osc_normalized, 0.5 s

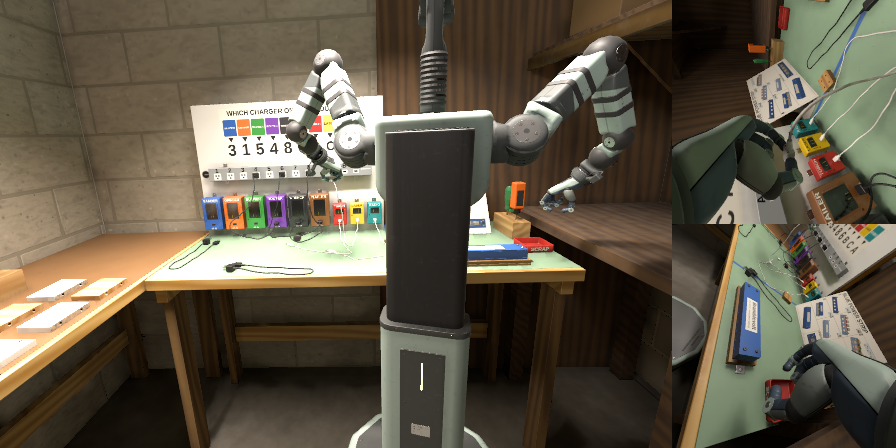R 333 -379 173, 0 0 -100, 42 91 0, 14, tips 14 21 90, 14 58 91, 5 37 62, -9 33 55. L 357 383 275, 55 32 -78, -50 87 0, 6, tips 15 -25 91, 16 -50 92, 6 -38 53, -8 -36 47. Base. Camera -885 -40 447, 92 31 -25, 30 -95 -5

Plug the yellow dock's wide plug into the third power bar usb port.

[0.000, -0.003, -0.001, 0.000, 0.000, 0.000, 0.65, 0.000, 0.000, 0.000, 0.000, 0.000, 0.000, 0.000, 0.000, 0.000, 0.000, 0.000, 0.000, 0.615, -0.330, 0.069, 0.000, 0.025, -0.343, 1.00, 0.000, 0.000, 0.000, 0.000, 0.000, 0.000, 0.000, 0.000, 0.000, 0.000, 0.000, 0.000, 0.000, 0.000, 0.000]
